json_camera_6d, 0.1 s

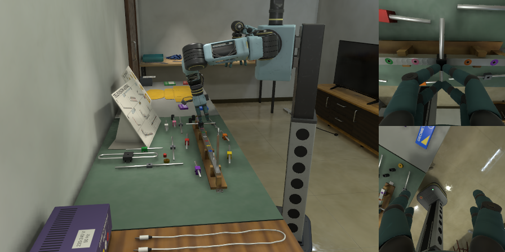R 285 -379 1902, 1 95 33, 79 -20 57, 112, tips 19 -66 131, 19 66 131, -19 66 131, -19 -66 131. L 74 -36 1596, 24 91 33, -9 -32 94, 2, tips 18 8 131, 19 -10 131, -19 -5 130, -19 5 130. Base. Camera 579, -1 -94 -33
{"right": {"position": [0.285, -0.379, 1.902], "rotation": [-0.607, -0.255, 0.753, 0.795, -0.203, 0.572], "gripper": 0.112, "thumb": [0.019, -0.066, 0.131], "index": [0.019, 0.066, 0.131], "middle": [-0.019, 0.066, 0.131], "ring": [-0.019, -0.066, 0.131]}, "left": {"position": [0.074, -0.036, 1.596], "rotation": [-0.968, 0.252, -0.003, -0.086, -0.320, 0.944], "gripper": 0.002, "thumb": [0.018, 0.008, 0.131], "index": [0.019, -0.010, 0.131], "middle": [-0.019, -0.005, 0.130], "ring": [-0.019, 0.005, 0.130]}, "base": [0.000, 0.000, 0.000]}

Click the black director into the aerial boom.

{"right": {"position": [0.284, -0.379, 1.902], "rotation": [-0.607, -0.255, 0.753, 0.795, -0.205, 0.572], "gripper": 0.112, "thumb": [0.019, -0.066, 0.131], "index": [0.019, 0.066, 0.131], "middle": [-0.019, 0.066, 0.131], "ring": [-0.019, -0.066, 0.131]}, "left": {"position": [0.075, -0.031, 1.596], "rotation": [-0.963, 0.269, 0.003, -0.086, -0.319, 0.944], "gripper": 0.000, "thumb": [0.018, -0.001, 0.126], "index": [0.019, 0.006, 0.123], "middle": [-0.019, 0.004, 0.124], "ring": [-0.019, -0.004, 0.124]}, "base": [0.000, 0.000, 0.000]}
